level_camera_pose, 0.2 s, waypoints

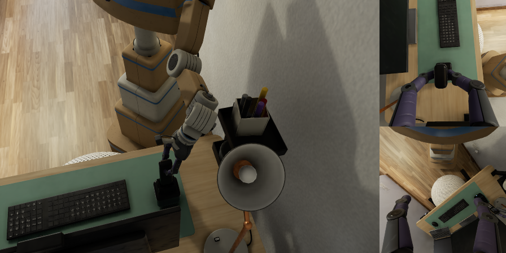R -290 528 858, 0 100 0, 87 0 -50, 126, tips 0 -74 146, 0 74 147. L -40 843 424, -41 90 -13, -25 3 97, 16, tips 0 14 145, 0 -19 146. Camera 1106, 4 83 56, 100 -4 0
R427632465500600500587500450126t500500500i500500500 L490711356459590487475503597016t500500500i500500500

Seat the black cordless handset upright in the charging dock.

L490712356459590486475503597001t500475487i500537480
